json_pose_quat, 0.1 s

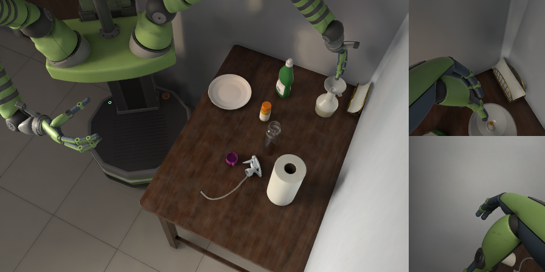R 571 -2 505, -20 97 15, 98 20 0, 118, tips 15 -28 141, 23 110 144, 6 110 144. L 295 918 198, 42 3 -91, 75 -57 33, 26, tips 15 -22 147, 23 -62 143, 6 -64 143. Camera 1227 278 1487, -49 4 -87, 13 99 -3
{"right": {"position": [0.571, -0.002, 0.505], "rotation": [0.586, -0.412, -0.505, -0.481], "gripper": 0.118, "thumb": [0.015, -0.028, 0.141], "index": [0.023, 0.110, 0.144], "middle": [0.006, 0.110, 0.144]}, "left": {"position": [0.295, 0.918, 0.198], "rotation": [0.086, 0.864, 0.455, 0.197], "gripper": 0.026, "thumb": [0.015, -0.022, 0.147], "index": [0.023, -0.062, 0.143], "middle": [0.006, -0.064, 0.143]}}

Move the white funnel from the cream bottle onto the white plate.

{"right": {"rotation": [0.586, -0.411, -0.505, -0.482]}, "left": {"position": [0.304, 0.916, 0.177], "rotation": [0.086, 0.865, 0.455, 0.196], "gripper": 0.029, "thumb": [0.015, -0.018, 0.146], "index": [0.023, -0.063, 0.143], "middle": [0.006, -0.063, 0.143]}}
